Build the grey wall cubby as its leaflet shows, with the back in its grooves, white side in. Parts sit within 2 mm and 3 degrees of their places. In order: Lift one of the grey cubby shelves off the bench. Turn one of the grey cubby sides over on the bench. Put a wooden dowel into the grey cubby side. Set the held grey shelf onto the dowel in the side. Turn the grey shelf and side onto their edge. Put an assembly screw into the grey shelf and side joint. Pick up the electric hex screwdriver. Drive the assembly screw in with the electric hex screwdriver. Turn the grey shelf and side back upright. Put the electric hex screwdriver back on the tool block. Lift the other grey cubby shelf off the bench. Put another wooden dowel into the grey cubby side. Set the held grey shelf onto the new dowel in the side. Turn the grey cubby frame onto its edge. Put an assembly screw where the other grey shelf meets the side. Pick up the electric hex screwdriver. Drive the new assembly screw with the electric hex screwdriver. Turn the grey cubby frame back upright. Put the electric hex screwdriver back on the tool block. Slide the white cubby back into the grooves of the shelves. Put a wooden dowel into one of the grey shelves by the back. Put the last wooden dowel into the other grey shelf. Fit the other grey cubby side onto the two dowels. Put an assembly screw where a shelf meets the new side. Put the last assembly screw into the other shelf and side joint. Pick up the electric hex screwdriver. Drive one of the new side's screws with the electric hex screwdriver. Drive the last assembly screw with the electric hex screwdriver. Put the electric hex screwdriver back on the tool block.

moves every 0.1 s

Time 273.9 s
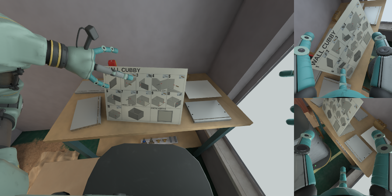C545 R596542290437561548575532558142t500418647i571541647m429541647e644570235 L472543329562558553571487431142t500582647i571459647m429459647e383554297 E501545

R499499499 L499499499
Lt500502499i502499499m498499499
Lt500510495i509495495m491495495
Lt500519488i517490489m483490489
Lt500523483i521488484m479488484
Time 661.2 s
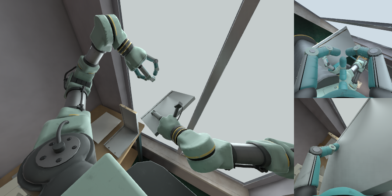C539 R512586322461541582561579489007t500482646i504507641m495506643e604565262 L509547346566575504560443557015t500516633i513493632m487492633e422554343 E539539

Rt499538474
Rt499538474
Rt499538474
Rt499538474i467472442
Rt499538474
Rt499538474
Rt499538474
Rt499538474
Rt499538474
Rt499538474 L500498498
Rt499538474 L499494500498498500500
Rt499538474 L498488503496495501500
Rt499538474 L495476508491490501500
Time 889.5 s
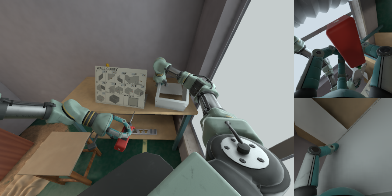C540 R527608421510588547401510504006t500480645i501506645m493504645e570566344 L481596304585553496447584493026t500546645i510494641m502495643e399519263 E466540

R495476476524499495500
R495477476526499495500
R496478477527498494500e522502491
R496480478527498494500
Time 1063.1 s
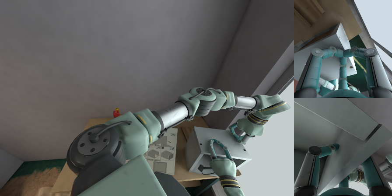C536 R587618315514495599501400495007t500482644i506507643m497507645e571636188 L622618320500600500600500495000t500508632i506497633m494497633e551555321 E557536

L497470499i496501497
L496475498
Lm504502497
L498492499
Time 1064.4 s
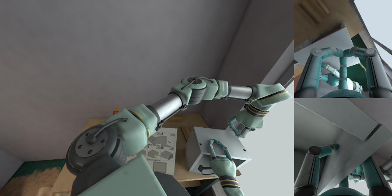C536 R587618315514495599501400495006t500482645i506507643m497506645e570636188 L614607322503600502600498494000t500509632i507497633m494497633e544548329 E557536

L434481514502500497500e444496554
L427488510500498500500e442498549
L423497506499497503500e445504542
L422509502498497505500
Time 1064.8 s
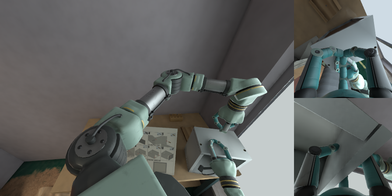C536 R587618315514495599501400495006t500482645i506507643m497506645e571636188 L594603325504600503600496495000t500509632i507497633m494497633e527546345 E557536

L423519502498498505500
L431527502497499504500
L446531503498500502500
L465531502
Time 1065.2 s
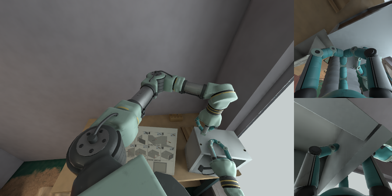C536 R587618315514495599501400495006t500482645i506507643m497506645e571636188 L574611326501600501600499496000t500509632i507497633m494497633e511551355 E557536

L482529501m503502498
L492525499
L497521499
L499517499
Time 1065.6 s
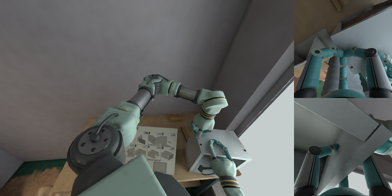C536 R587619315514495599501400495006t500482645i506507643m497506645e571636188 L571618327500600500600500496000t500508632i507497633m494497633e507556356 E557536

R499498499 L499517499
Ri462475451 L499518499
L499517499
L499514499t500489494i484509488m515510488
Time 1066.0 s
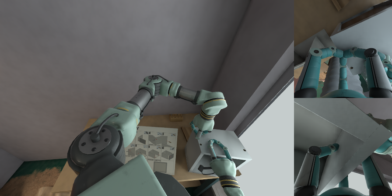C536 R588619315514495599501400495006t500481645i506506643m497506645e572636189 L572619327501600501600499496000t500507630i507497631m494497630e508557357 E557536

L499509499t500480484i473515472m526516472
L499500499t500476478i469517460m530518461
L499488498i469518461m530518461
L499479498i469518460m530518461
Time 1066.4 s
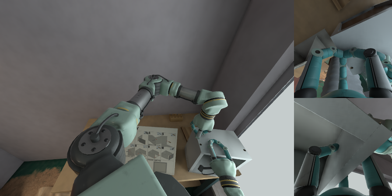C536 R587619315514495599501400495006t500482645i506506643m497506645e571636188 L571618327500600500600500496000t500506631i506498631m495497631e508557356 E557536

R499498499 L499473498t500476477i469517459m530518459
L498474498t500476476i469517458
L498483498m530517458
L499491498i468517458m531517458
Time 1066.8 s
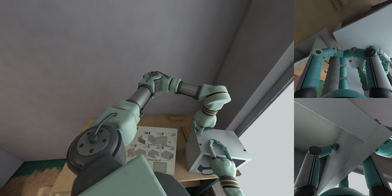C536 R587619315514495599501400495006t500482645i506506643m497506645e571636188 L571612327500600500600500496000t500506631i506498632m495498632e507553356 E557536

Li469516458m530517458
Lt500479479i471515464m528515464
Lt500482483i474513470m525513470
Lt500486486i477511476m522511476
Lt500489490i481508482m518508482
Lt500493493i486505488m513505488
L500498498t500497496i491502493m508502493
Lt500501499i497499498m503499498
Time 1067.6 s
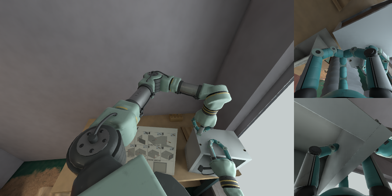C536 R587619315514495599501400495006t500482645i506507643m497506645e571636188 L571612327500600500600500496000t500508631i506498632m495497631e507552356 E557536

Lt500502500i499499499m501499499
Lt500502500m501499499
Lt500501500
Lt500496497i492503494m507503494
Lt500500501i501498501m499498501
Rt500532479i468479466m535476460 Lt500508502i510493501m489493502
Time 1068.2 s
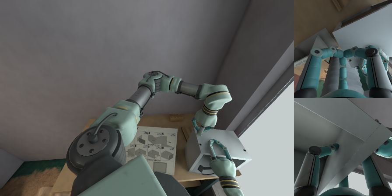C536 R587619315514495599501400495006t500482645i506507643m497506645e571636188 L571611327500600500600500496000t500509630i506497631m494496631e507552356 E557536

Rt500512495i487491491m515490490 L499494498t500510502i511492501m488492502
Rt500499500i500500501m499500500 L499488499t500507501i509495501m491495501
Rt500498500i501501500m499501500 L495480505500503500500t500502500i503498500m497498500
Rt500498499i502502499m498501499 L490476513500506500500
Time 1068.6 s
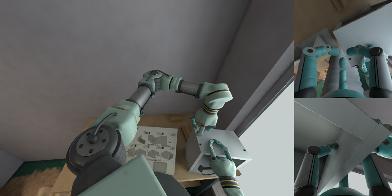C536 R587619315514495599501400495010t500479645i507507644m495507646e571636188 L571610327500600500600500496021t500518632i516490633m484490633e507551356 E557536

Rt500497499i503502499m498501499 L481480527500513500500t500499500i499501500m501501500
Rt500487501i515507502m482508500 L472486539500519500500t500499500
Rt500481501i518508502m479509500 L464493550500525500500t500499500i499501500m502502500
Rt500488502i517507503m481508501 L460496555500528500500t500499500i499501500
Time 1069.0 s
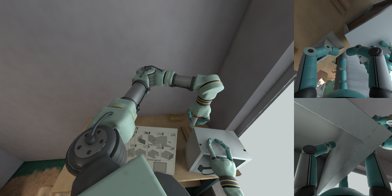C536 R587618315514495599501400495035t500467646i518513645m483513646e571636188 L564604337500600500598500479019t500517632i515491633m485491633e498546359 E557536

Rt500497500 L459498558500529500500i499501500
Rt500505501 L459499558500529500500
Rt500505500m498500500 L459500558500529500500t500499500i498501500m501501500
Ri501500500 L459500558500529500500
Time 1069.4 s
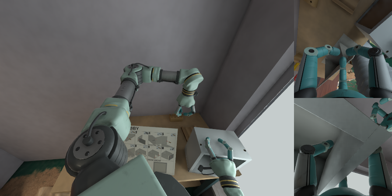C536 R587619315514495599501400495049t500466647i527516647m472517647e571636188 L553604355500600500587500451017t500516632i514492633m486492633e482545362 E557536

Ri501500500 L459499558500530500500
R500499497 L458499558501530500500
R499499491 L458499558501530500500
R498499482 L458499558501529500500
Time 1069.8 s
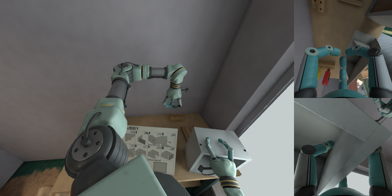C536 R587619315514495599501400495049t500467647i528516647m472516646e571636187 L542605370500600499571499430015t500516632i513492632m487492633e470544362 E557536

R495500467 L459499559501529500500
R493501453 L459499558500529501500
R492501443 L460499557501529500500
R491501440500500500500 L461499554501528500500
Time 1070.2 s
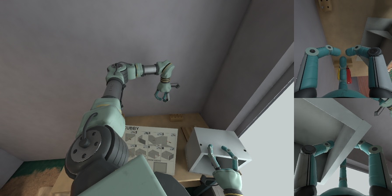C536 R586619303514495599501400495049t500467647i528516647m472516646e570637176 L529605391500600499544499410015t500515632i513493632m487492633e464544361 E557536

R493501449 L467499545501524500500
R494501461 L475499534501518500500
R496500476 L485498520
hold
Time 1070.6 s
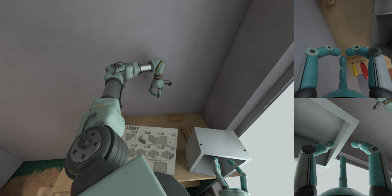C536 R584620290514495599501400495049t500467647i528516647m472516646e568636163 L520605403500600499524499403015t500515632i513493632m487492633e463544361 E557536

hold
L499498499500501501500
hold
hold
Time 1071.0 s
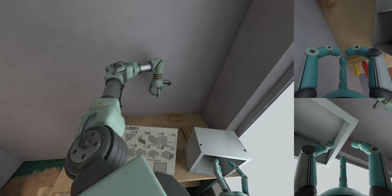C536 R584620289514495599501400495049t500467647i528516647m472516646e567636162 L519605404500600499522500402015t500515632i513493632m487492633e463544361 E557536

hold
B501500499
B508496490
B520491474
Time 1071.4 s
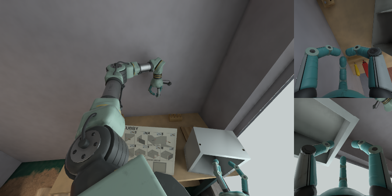C536 R584620289514495599500400495049t500467647i528516647m472516646e569636162 L519605404500600499522500402015t500515632i513493632m487492633e465544361 E557536

B532484457
B539480448
B540479447
B534484456
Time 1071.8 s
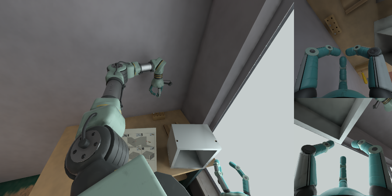C536 R584620288514496599501400495049t500467647i528516647m472516646e568635161 L520605404499600499522500402015t500515632i513493632m487492633e464544361 E557536

B521490472
hold
hold
hold
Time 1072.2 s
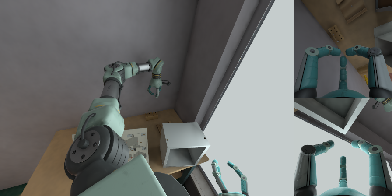C536 R582619288514495599500400495049t500467647i528516647m472516646e566636161 L517605404500600500522500403015t500515632i513493632m487492633e461544361 E557536

hold
hold
hold
hold
